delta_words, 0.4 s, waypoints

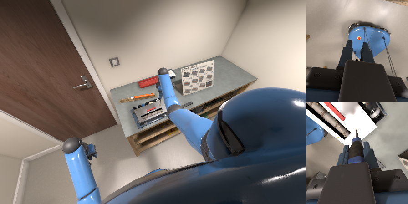R 68 709 639, -1 100 1, 14 -1 99, 30. L -378 759 160, 0 100 0, 89 0 45, 22. Base. Head -27 52. Camera 1763, 0 79 62, 100 0 0

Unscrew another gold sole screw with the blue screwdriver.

R right 1 up 1 tipnear 1 cw 53 close 30 L right 0 B500500500
